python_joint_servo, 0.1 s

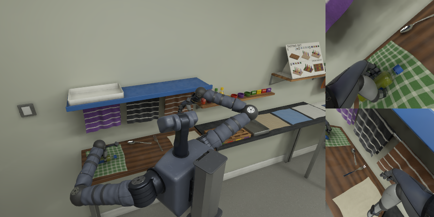R joints 43 126 -17 123 117 -65 20, 354 -402 1134, 0 0 -100, 100 0 0, 96, tips 15 -12 123, 21 106 124, 4 106 125, -13 107 122, -28 104 102. L joints 67 35 -63 93 56 -69 26, 626 117 880, 0 0 -100, -90 44 -1, 38, tips 15 -19 124, 21 -71 125, 4 -72 125, -12 -72 122, -28 -83 109. Torso joints 612. Base. Camera -429 581 1816, 64 -62 -45, -70 -71 -1
right.servo_j([0.749, 2.198, -0.288, 2.150, 2.051, -1.128, 0.343])
right.gripper.move(0.096)
right.move_thumb(0.015, -0.012, 0.123)
right.move_index(0.021, 0.106, 0.124)
right.move_middle(0.004, 0.106, 0.125)
right.move_ring(-0.013, 0.107, 0.122)
right.move_little(-0.028, 0.104, 0.102)
left.servo_j([1.165, 0.614, -1.099, 1.615, 0.973, -1.207, 0.445])
left.gripper.move(0.038)
left.move_thumb(0.015, -0.019, 0.124)
left.move_index(0.021, -0.071, 0.125)
left.move_middle(0.004, -0.072, 0.125)
left.move_ring(-0.012, -0.072, 0.122)
left.move_little(-0.028, -0.083, 0.109)
torso.move(0.612)
base.move(0.000, 0.000, 0.000)

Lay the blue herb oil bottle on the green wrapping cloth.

right.servo_j([0.750, 2.198, -0.289, 2.150, 2.051, -1.128, 0.343])
left.servo_j([1.157, 0.614, -1.102, 1.616, 0.965, -1.200, 0.447])
left.gripper.move(0.023)
left.move_thumb(0.015, -0.041, 0.119)
left.move_index(0.021, -0.059, 0.122)
left.move_middle(0.004, -0.065, 0.123)
left.move_ring(-0.012, -0.069, 0.121)
